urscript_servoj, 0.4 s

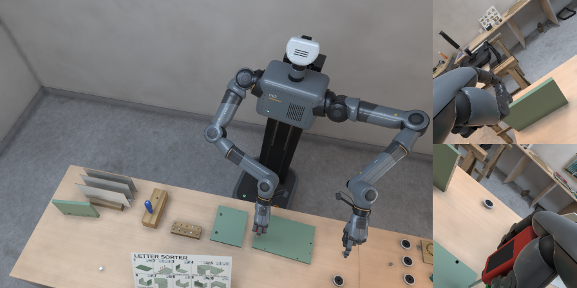R joints 52 22 -71 91 18 -72 71, 580 86 195, 4 0 -100, 98 20 4, 35, tips 13 20 123, 26 70 125, 6 74 125, -14 66 121. L joints 20 106 -39 123 46 -41 75, 557 420 343, 14 4 -99, -96 -26 -14, 0, tips 36 -77 95, 30 -110 121, 6 -40 65, -13 -38 59. Torso joints 757. Base. Camera 1145 111 1638, -51 -23 -83, -41 91 0
servoj([0.9061, 0.3767, -1.2309, 1.5955, 0.3196, -1.2502, 1.2448]) # right
rq_move(161) # right
set_thumb([0.013, 0.020, 0.123]) # right
set_index([0.026, 0.070, 0.125]) # right
set_middle([0.006, 0.074, 0.125]) # right
set_ring([-0.014, 0.066, 0.121]) # right
servoj([0.3549, 1.8588, -0.6772, 2.1426, 0.8017, -0.7203, 1.3121]) # left
rq_move(255) # left
set_thumb([0.036, -0.077, 0.095]) # left
set_index([0.030, -0.110, 0.121]) # left
set_middle([0.006, -0.040, 0.065]) # left
set_ring([-0.013, -0.038, 0.059]) # left
set_torso([0.757])
set_base([0.000, 0.000, 0.0000])

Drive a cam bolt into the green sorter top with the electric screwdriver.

servoj([0.8942, 0.3655, -1.2472, 1.5575, 0.3139, -1.2329, 1.2531]) # right
rq_move(201) # right
set_thumb([0.022, 0.064, 0.104]) # right
set_index([0.024, 0.040, 0.114]) # right
set_middle([0.006, 0.054, 0.119]) # right
set_ring([-0.015, 0.063, 0.120]) # right
servoj([0.3639, 1.8402, -0.6759, 2.1322, 0.8105, -0.7342, 1.2932]) # left
set_torso([0.756])
set_base([0.000, 0.000, 0.0001])
